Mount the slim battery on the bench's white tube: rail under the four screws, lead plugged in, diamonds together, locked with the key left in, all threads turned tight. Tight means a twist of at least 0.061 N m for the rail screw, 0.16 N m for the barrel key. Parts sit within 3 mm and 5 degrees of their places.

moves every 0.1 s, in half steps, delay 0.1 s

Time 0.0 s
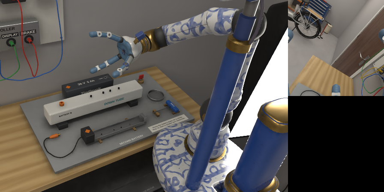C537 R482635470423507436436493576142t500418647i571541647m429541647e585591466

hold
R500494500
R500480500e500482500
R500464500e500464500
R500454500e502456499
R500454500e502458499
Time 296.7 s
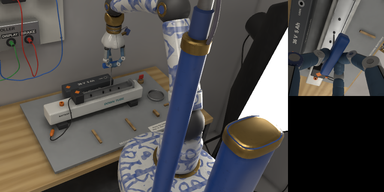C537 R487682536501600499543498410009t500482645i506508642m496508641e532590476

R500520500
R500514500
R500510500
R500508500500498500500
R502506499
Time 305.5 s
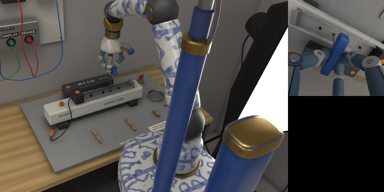C537 R485687537499600498405499470009t500482645i506508642m496508641e523591473

R500500504500618500500
R502500504500616500500e477504488
R503500505500616500500
R503500505500618500500
R504500503500618500500
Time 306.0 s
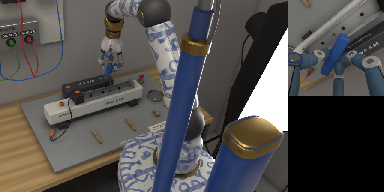C537 R486687539499600500431499573009t500482645i506508642m496508641e517593471

R505500502500616500500
R505500502500616500500
R506500499500618500500e474506482
R505500497500618500500
R504500495500616500500
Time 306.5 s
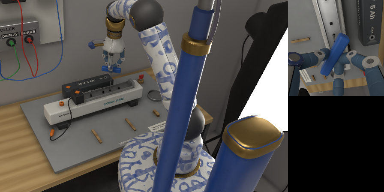C537 R487687539499600501536500593009t500482645i506508642m496508641e511594467

R505500497500616500500
R503500496500618500500
R502500495500618500500
R502500495500616500500e464518481
R500498496500608500500
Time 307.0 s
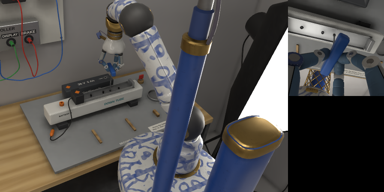C537 R488687538500600501598500520009t500482645i506508642m496508641e506596463

R498496496500568500500
R500494500
R502490499500504500500
R500488500500492500500
R501492502500450500500
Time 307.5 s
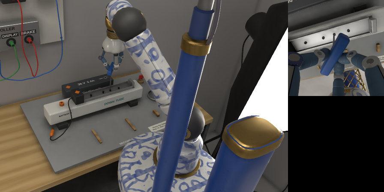C537 R488685537501600500598499481009t500482645i506508642m496508641e502598461

R501494506500406500500
R501494506500386500500
R500494504500382500500
R497494504500382500500
R495494503500384500500
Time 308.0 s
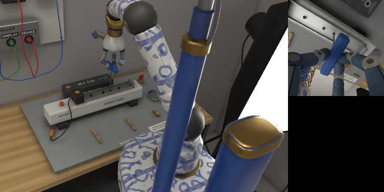C537 R488684538500600501568499574009t500482645i506508642m496508641e510594465

R495494503500384500500
R495494503498382501500e520494512
R496494500498382501500
R496494500500384500500
R497494499500384500500
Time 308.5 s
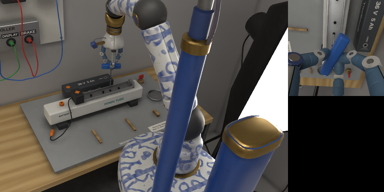C537 R486682539499600500464499593009t500482645i506508642m496508641e516592468

R496494497498382501500
R495494496498382501500
R495494496500384500500
R497494495500384500500
R500494496500382500500e514496504
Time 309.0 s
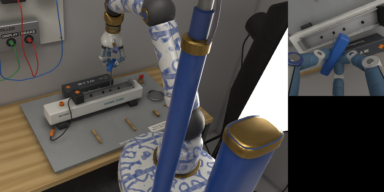C537 R485681538499600499402499519009t500482645i506508642m496508641e521591471

R502494495500382500500
R501494493500384500500
R504494495500384500500
R505494497500382500500
R505494497500382500500
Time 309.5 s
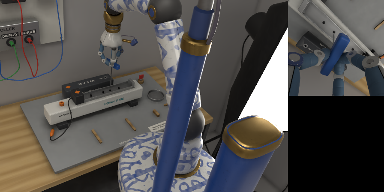C537 R486679536500600498450499414009t500482645i506508642m496508641e527590473

R505494497500384500500
R504494500500384500500
R504494500500390500500e511498503
R503496501500432500500
hold
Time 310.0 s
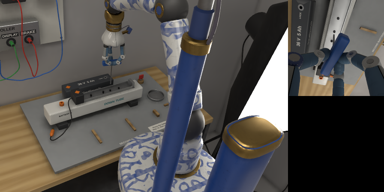C537 R487678536501600499542499409009t500482645i506508642m496508641e530589473

R500500500500498500500
hold
R500500500500500500500
R500512500
R500524500500498500500
R501528497
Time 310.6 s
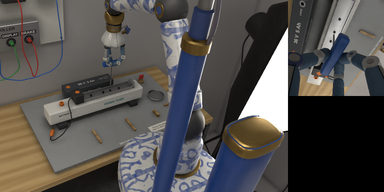C537 R487680536501600499543499410009t500482645i506508642m496508641e530589474

R501526497
R500520500
R500514500
R500510500
R500508500
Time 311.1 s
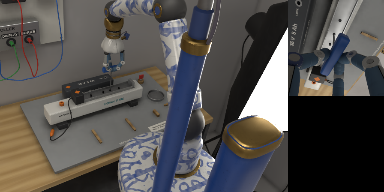C537 R487686536502600499544499410009t500482645i506508642m496508641e529590476

R500506500
hold
hold
R498500501500546500500
R496500500500590500500
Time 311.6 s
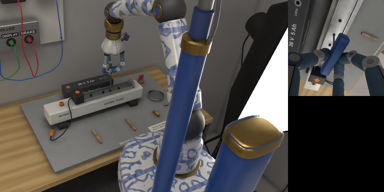C537 R487687536501600499531499405009t500482645i506508642m496508641e529591476

R496500500500604500500
R496500500500606500500
R496500502500606500500
R497500504500606500500e478504489
R497500504500606500500
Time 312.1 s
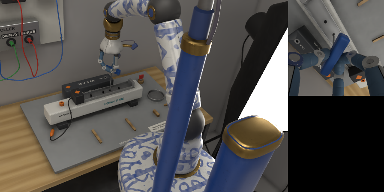C537 R486687537500600498436499423009t500482645i506508642m496508641e524591474

R497500504500606500500
R498500505500606500500
R498500505500604500500
R500500504500604500500
R502500504500606500500
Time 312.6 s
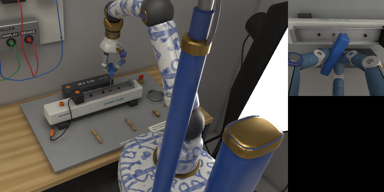C537 R485687538499600499401499513009t500482645i506508642m496508641e520592472

R502500504500606500500
R504498503500606500500e477504488
R504498503500606500500
R504500503500606500500
R505500502500606500500
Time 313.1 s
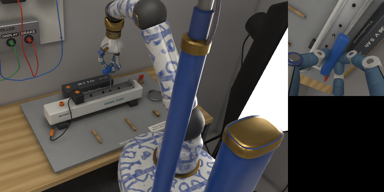C537 R486687539499600500459500591009t500482645i506508642m496508641e514593469

R506498499500604500500
R506498499500606500500
R505498497500606500500
R504498498500606500500e472510483
R503498496500598500500
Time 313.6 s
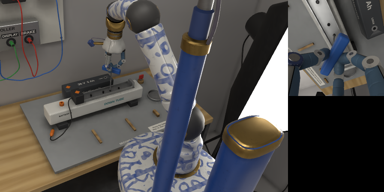C537 R488687539499600501555500584009t500482645i506508642m496508641e509595465

R501498497500560500500
R502498499500522500500
hold
hold
R502498499500520500500
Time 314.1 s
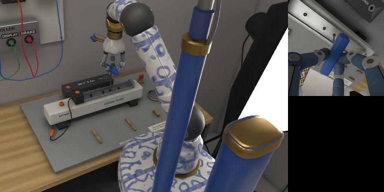C537 R488687538500600501576499565009t500482645i506508642m496508641e507596464

R502498499500542500500
R501498497500548500500
R501498497500548500500
R501498497500550500500
R501498497500550500500
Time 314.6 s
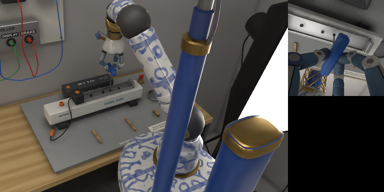C537 R488687538501600501596499527009t500482645i506508642m496508641e503597462

R498498496500550500500
R501498497500550500500
R501498497500550500500e482512492
R499498498500550500500
R499498498500548500500
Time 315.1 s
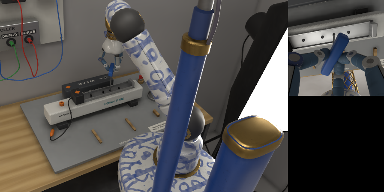C537 R488687537501600500598499479009t500482645i506508642m497508641e499600460

R499498498500546500500
R499498498501536502500
R499498498500524500500
R500500500500490500500
R501500502
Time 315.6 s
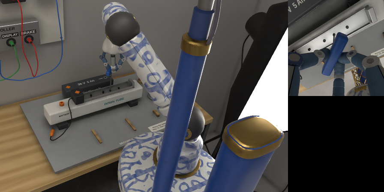C537 R488687537501600500589499455009t500482645i506508642m497509641e497602459

hold
hold
hold
R500500500500514500500
R499500498500526500500
R499500498500518500500
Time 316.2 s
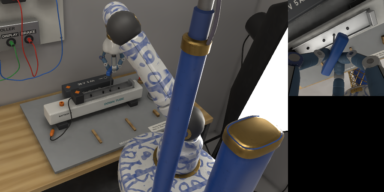C537 R488687537501600500591499458009t500482645i506508642m497509641e497601460

hold
R500500500500502500500
hold
R500500500500498500500
R501500502500486500500
R501500502500476500500
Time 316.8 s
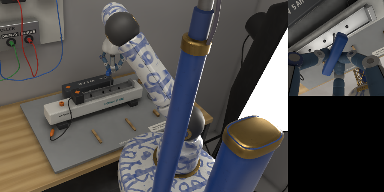C537 R488687537501600500587499451009t500482645i506507642m497509641e497602459

R500498500500482500500
R502496499
R500490500
R500484500500492500500
R500474500500454500500
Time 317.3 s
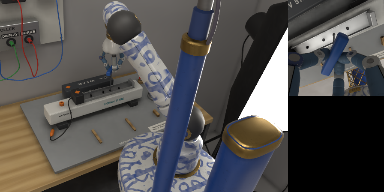C537 R488687537502600500593499462009t500482645i506508642m497508641e498601460

R497472499498414501500
R496484502498394501500
R495494503500390500500e527484508
R495496503500392500500
R494494501500392500500
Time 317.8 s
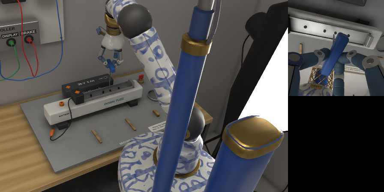C537 R487682537501600501589499546009t500482645i506508642m497508641e507595462

R494494501501392502500
R491496500499392503500
R490496499498392501500
R490496499500392500500
R491496496500392500500e511496508
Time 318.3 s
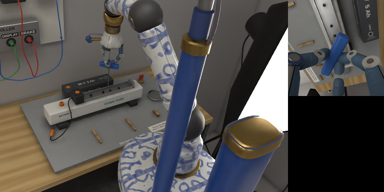C537 R484681537499600500505500600009t500482645i506508642m497508641e514592465

R491496496500392500500
R488496495500392500500
R491496496500392500500
R493496495500392500500
R493496492500394500500
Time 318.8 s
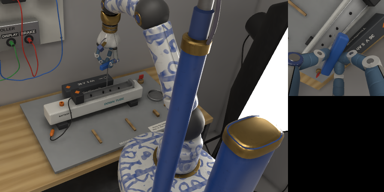C537 R482680536498600499417499555009t500482645i506508642m497508641e518591468

R492496490500392500500
R495496491500392500500
R495496491500392500500
R495496491500390500500
R498494492500392500500e508498502
